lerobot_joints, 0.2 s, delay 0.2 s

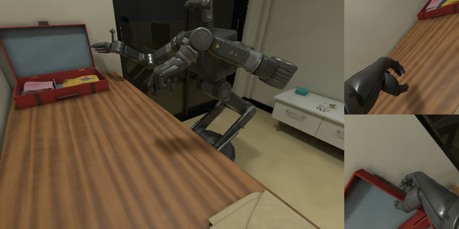R joints 46 47 -15 100 -26 -90 152, 587 -571 223, 87 -49 -6, -49 -86 -10, 44, tips 15 17 124, 21 76 125, 4 76 125, -12 77 121, -28 78 109. L joints 97 72 -65 106 85 -70 15, 536 325 192, 10 -4 -99, -93 35 -10, 30, tips 15 -24 125, 24 -69 125, 6 -69 125, -10 -40 66, -21 -39 59. Torso joints 172. Base. Camera 839 884 471, -45 -74 -51, -85 52 0
{"right_j1.pos": 46.4, "right_j2.pos": 47.0, "right_j3.pos": -15.0, "right_j4.pos": 99.5, "right_j5.pos": -25.9, "right_j6.pos": -90.0, "right_j7.pos": 152.3, "right_grip.pos": 46, "right_thumb_x.pos": 14.8, "right_thumb_y.pos": 17.2, "right_thumb_z.pos": 124.3, "right_index_x.pos": 20.9, "right_index_y.pos": 76.3, "right_index_z.pos": 125.3, "right_middle_x.pos": 4.1, "right_middle_y.pos": 76.4, "right_middle_z.pos": 125.3, "right_ring_x.pos": -12.4, "right_ring_y.pos": 76.7, "right_ring_z.pos": 121.4, "right_little_x.pos": -27.7, "right_little_y.pos": 78.3, "right_little_z.pos": 109.1, "left_j1.pos": 97.4, "left_j2.pos": 71.6, "left_j3.pos": -65.2, "left_j4.pos": 106.1, "left_j5.pos": 84.6, "left_j6.pos": -69.7, "left_j7.pos": 14.8, "left_grip.pos": 31, "left_thumb_x.pos": 15.3, "left_thumb_y.pos": -24.4, "left_thumb_z.pos": 124.7, "left_index_x.pos": 23.7, "left_index_y.pos": -69.2, "left_index_z.pos": 125.3, "left_middle_x.pos": 6.4, "left_middle_y.pos": -69.1, "left_middle_z.pos": 125.5, "left_ring_x.pos": -9.7, "left_ring_y.pos": -40.2, "left_ring_z.pos": 66.2, "left_little_x.pos": -21.1, "left_little_y.pos": -38.7, "left_little_z.pos": 59.4, "t1.pos": 172.4, "forward.pos": 0.0, "left.pos": 0.0, "turn_left.pos": 0.0}

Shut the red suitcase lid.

{"right_j1.pos": 47.9, "right_j2.pos": 48.2, "right_j3.pos": -15.6, "right_j4.pos": 94.9, "right_j5.pos": -25.0, "right_j6.pos": -86.5, "right_j7.pos": 153.4, "right_grip.pos": 46, "right_thumb_x.pos": 14.9, "right_thumb_y.pos": 17.0, "right_thumb_z.pos": 124.3, "right_index_x.pos": 20.9, "right_index_y.pos": 76.7, "right_index_z.pos": 125.2, "right_middle_x.pos": 4.1, "right_middle_y.pos": 76.8, "right_middle_z.pos": 125.3, "right_ring_x.pos": -12.4, "right_ring_y.pos": 76.8, "right_ring_z.pos": 121.4, "right_little_x.pos": -27.7, "right_little_y.pos": 78.5, "right_little_z.pos": 109.1, "left_j1.pos": 97.5, "left_j2.pos": 71.6, "left_j3.pos": -65.2, "left_j4.pos": 106.1, "left_j5.pos": 84.7, "left_j6.pos": -69.9, "left_j7.pos": 14.9, "left_grip.pos": 31, "left_thumb_x.pos": 15.3, "left_thumb_y.pos": -24.4, "left_thumb_z.pos": 124.7, "left_index_x.pos": 24.2, "left_index_y.pos": -70.1, "left_index_z.pos": 125.7, "left_middle_x.pos": 6.4, "left_middle_y.pos": -69.0, "left_middle_z.pos": 125.5, "left_ring_x.pos": -9.8, "left_ring_y.pos": -40.4, "left_ring_z.pos": 65.6, "left_little_x.pos": -20.8, "left_little_y.pos": -38.7, "left_little_z.pos": 59.4, "t1.pos": 171.6, "forward.pos": 0.0, "left.pos": 0.0, "turn_left.pos": 0.0}
